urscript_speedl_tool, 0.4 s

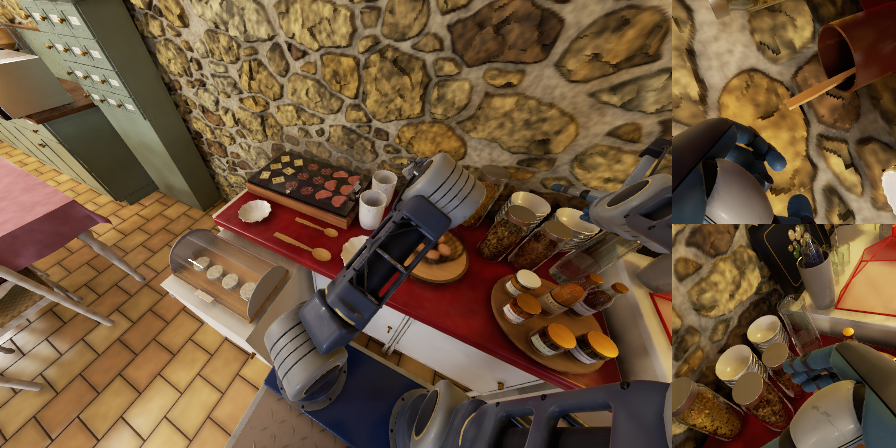R 491 304 348, -1 43 90, 90 39 -17, 81, tips 13 -10 103, 18 89 104, 3 90 105, -11 90 102. L 294 503 750, -29 54 79, -93 4 -37, 16, tips 14 -20 91, 14 -59 92, 5 -37 62, -8 -34 55. Camera 768, 0 74 67, 100 0 0

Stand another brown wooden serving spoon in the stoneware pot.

speedl(in_tool([0.000, -0.001, 0.001, 0.00, 0.00, 0.00]), a=5) # right
rq_move(0) # right
set_thumb([0.000, 0.000, 0.000]) # right
set_index([0.000, 0.000, 0.000]) # right
set_middle([0.000, 0.000, 0.000]) # right
set_ring([0.000, 0.000, 0.000]) # right
speedl(in_tool([-0.043, 0.225, 0.022, -0.22, 0.24, -0.17]), a=5) # left
rq_move(205) # left
set_thumb([0.000, 0.000, 0.000]) # left
set_index([0.000, 0.000, 0.000]) # left
set_middle([0.000, 0.000, 0.000]) # left
set_ring([0.000, 0.000, 0.000]) # left
